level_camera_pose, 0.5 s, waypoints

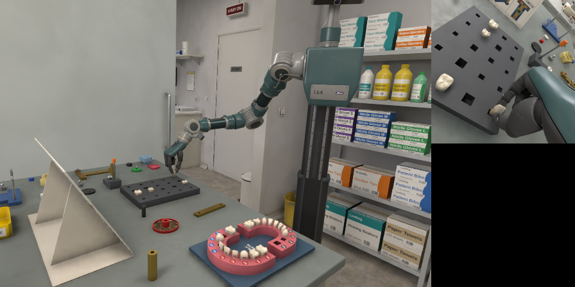R -177 397 1219, 0 100 0, -77 0 -63, 1, tips 15 34 124, 16 58 125, 7 43 69, -10 40 61, -21 39 55. Base. Camera 459, 1 21 98, 100 -4 0
R456599555500600500423500437001t500500500i500500500m500500500r500500500l500500500 B500500500

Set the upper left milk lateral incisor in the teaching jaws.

R464589530500600500418500443000t501508498i502491497m500500495r500501495l500501497
